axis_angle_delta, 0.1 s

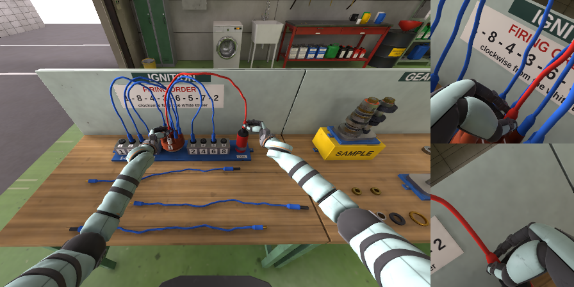R 697 -136 174, 53 83 -16, 84 -53 3, 8, tips 16 29 104, 18 49 105, 0 49 104. L 691 214 145, 69 -69 -21, -71 -71 0, 8, tips 15 -30 104, 19 -50 106, 3 -50 105. Base. Head 0 38. Camera 130 0 611, 71 0 -70, 0 -100 0

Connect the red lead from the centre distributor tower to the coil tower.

right position: 0.0 0.1 -0.8; rotation: -0.24 0.97 -0.01 0.8; gripper: 0.0; thumb: 0.4 4.1 -2.8; index: -0.3 -3.2 -1.9; middle: 0.4 -1.5 -0.8
left position: 0.1 -0.4 -1.4; rotation: 0.54 0.84 -0.04 1.2; gripper: 0.0; thumb: 0.5 -4.2 -3.0; index: -0.3 3.1 -1.9; middle: 0.2 1.8 -1.0
base: 0.0 0.0 0.0
